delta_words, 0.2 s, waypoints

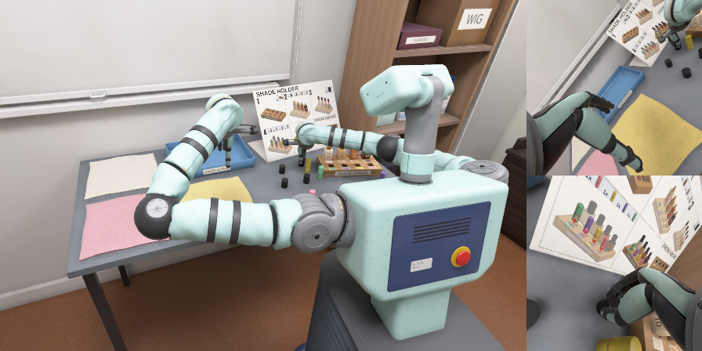R 187 679 1118, 0 100 0, 19 0 98, 18, tips 12 24 104, 18 53 105, 4 55 105. L -93 476 794, 0 100 0, 25 0 -97, 81, tips 13 10 103, 18 -89 104, 3 -89 105. Base. Camera 707, 2 56 83, 100 -4 0

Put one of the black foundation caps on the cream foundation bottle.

R up 28 close 15t502516495i499489496m500494497 L right 1 tipaway 0 B500501500
